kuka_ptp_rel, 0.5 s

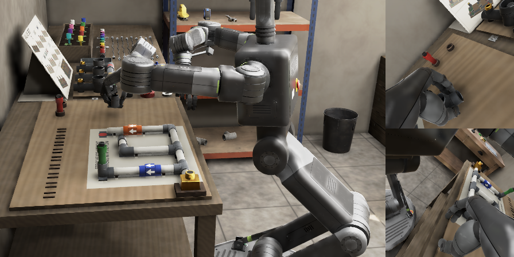R joints 98 33 -86 123 112 -62 -30, 287 1 932, -1 -1 -100, -44 90 0, 42, tips 15 18 124, 24 75 125, 6 75 125, -10 40 66, -21 39 60. L joints 101 22 -92 98 57 -87 88, 555 47 925, 0 0 -100, -98 -20 0, 22, tips 15 -28 124, 23 -65 125, 6 -65 125, -10 -43 56, -22 -42 51. Torso joints 223. Base. Camera -215 1700 1571, 26 -89 -38, -96 -29 2

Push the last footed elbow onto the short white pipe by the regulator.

R: PTP_REL {A1 -1.22, A2 -14.85, A3 -3.87, A4 -9.63, A5 -6.68, A6 4.72, A7 5.67}
R: GRIP(42.3)
L: PTP_REL {A1 -1.17, A2 18.64, A3 1.65, A4 6.95, A5 8.07, A6 19.79, A7 -34.89}
L: GRIP(7.4)
L: SET_thumb({thumb_x -0.5, thumb_y 7.4, thumb_z 3.1})
L: SET_index({index_x 0.1, index_y -4.3, index_z 1.2})
L: SET_middle({middle_x 0.0, middle_y -3.7, middle_z 1.6})
L: SET_little({little_x -0.7, little_y -0.8, little_z -1.1})
